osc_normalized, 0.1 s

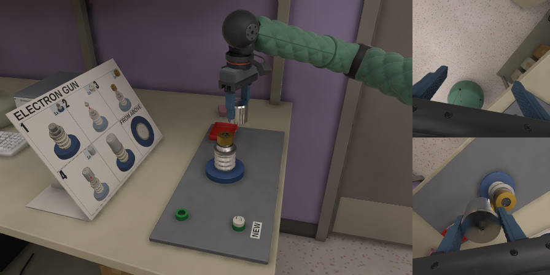R 488 -586 185, 0 1 -100, 70 71 1, 56. L 903 -24 313, 0 0 -100, 0 -100 0, 110. Camera 647 201 557, -8 -87 -49, -99 10 -2

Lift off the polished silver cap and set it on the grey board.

[-0.097, -0.089, -0.030, -0.001, 0.008, -0.290, 0.17, -0.002, 0.002, 0.003, 0.000, 0.000, 0.000, -1.00]
